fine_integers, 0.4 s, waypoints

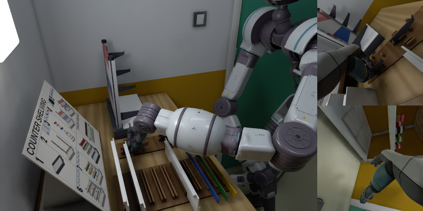R 234 -2 364, -10 -67 -73, 98 -18 3, 119, tips 21 -14 152, 30 130 154, 6 130 154. L 832 197 897, 32 -5 -95, -10 99 -8, 9, tips 22 -43 153, 34 -72 155, 9 -73 154. Base. Camera 838 1021 1534, -13 -87 -48, -99 16 -3
23418,-188,36365,19588,16217,-7409,11900,2134,-1363,15190,2993,12966,15358,577,13032,15449,83205,19689,89707,-1558,28154,-913,929,2158,-4302,15317,3363,-7243,15489,900,-7300,15406,0,0,0

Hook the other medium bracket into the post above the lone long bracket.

23415,-178,36364,19586,16217,-7411,11900,2124,-1353,15192,2996,12954,15362,572,13023,15453,83215,19714,89498,-1555,28153,-913,0,2161,-4896,15320,3370,-6484,15452,901,-6681,15415,-2,-1,0
